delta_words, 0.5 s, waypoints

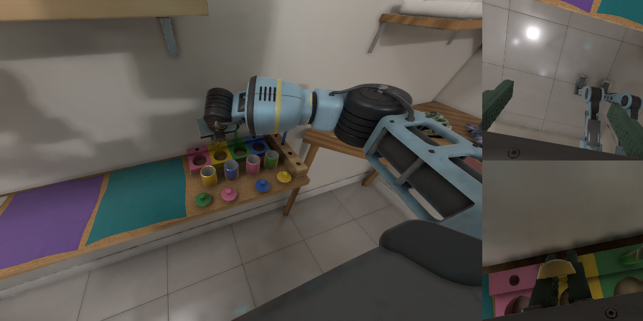R -94 360 473, -20 81 55, 94 1 33, 11. L -401 202 -10, 0 100 0, 94 0 35, 110. Base. Head -20 46. Camera 441, 0 72 70, 100 0 0

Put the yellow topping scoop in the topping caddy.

R down 13 tipaway 0 close 3 B500500500 E502499
